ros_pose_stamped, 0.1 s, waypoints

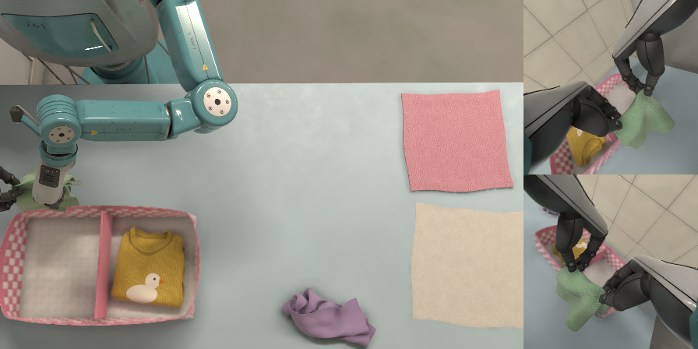R 505 -61 990, -13 19 -97, 97 25 -8, 3, tips 17 37 125, 21 54 126, 5 55 125. L 504 23 988, -12 -18 -98, -97 23 8, 0, tips 16 -36 125, 22 -51 126, 4 -52 124. Base. Camera 733 442 2042, -23 0 -97, 1 100 0
right_pose: {position: {x: 0.5053, y: -0.0606, z: 0.9898}, orientation: {x: -0.613, y: -0.782, z: -0.034, w: 0.108}}
right_gripper: {position: 0.0029}
right_thumb: {thumb_x: 0.0167, thumb_y: 0.0367, thumb_z: 0.1247}
right_index: {index_x: 0.0210, index_y: 0.0539, index_z: 0.1259}
right_middle: {middle_x: 0.0046, middle_y: 0.0554, middle_z: 0.1247}
left_pose: {position: {x: 0.5043, y: 0.0227, z: 0.9881}, orientation: {x: 0.618, y: -0.778, z: 0.031, w: 0.104}}
left_gripper: {position: 0.0004}
left_thumb: {thumb_x: 0.0160, thumb_y: -0.0357, thumb_z: 0.1249}
left_index: {index_x: 0.0224, index_y: -0.0505, index_z: 0.1258}
left_middle: {middle_x: 0.0035, middle_y: -0.0516, middle_z: 0.1243}
base: {forward: 0.0000, left: 0.0000, turn_left: 0.000}

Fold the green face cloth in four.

right_pose: {position: {x: 0.4830, y: -0.0615, z: 0.9733}, orientation: {x: -0.612, y: -0.783, z: -0.034, w: 0.106}}
right_gripper: {position: 0.0000}
right_thumb: {thumb_x: 0.0194, thumb_y: 0.0687, thumb_z: 0.1088}
right_index: {index_x: 0.0193, index_y: 0.0318, index_z: 0.1153}
right_middle: {middle_x: 0.0049, middle_y: 0.0463, middle_z: 0.1202}
left_pose: {position: {x: 0.4826, y: 0.0232, z: 0.9712}, orientation: {x: 0.618, y: -0.779, z: 0.029, w: 0.102}}
left_gripper: {position: 0.0000}
left_thumb: {thumb_x: 0.0191, thumb_y: -0.0695, thumb_z: 0.1089}
left_index: {index_x: 0.0176, index_y: -0.0270, index_z: 0.1135}
left_middle: {middle_x: 0.0044, middle_y: -0.0440, middle_z: 0.1203}
base: {forward: 0.0001, left: 0.0000, turn_left: 0.000}
